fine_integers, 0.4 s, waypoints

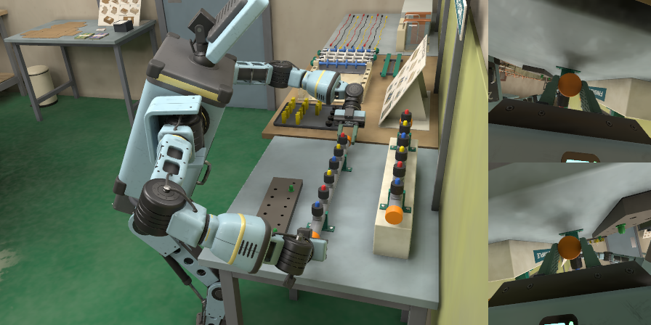R 386 -435 52, 27 82 -51, -95 31 -1, 40. L 569 125 51, -27 -82 -50, 95 -31 0, 39. Base. Camera 295 -1405 855, -6 87 -49, 100 2 -8
38554,-43461,5189,-12895,17706,7307,3978,56936,12544,5113,18684,13571,-10756,3943,0,0,0

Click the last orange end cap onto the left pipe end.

38840,-42499,5174,-12897,17699,7307,2759,56604,11568,5056,18684,13567,-10762,2795,9,4,0
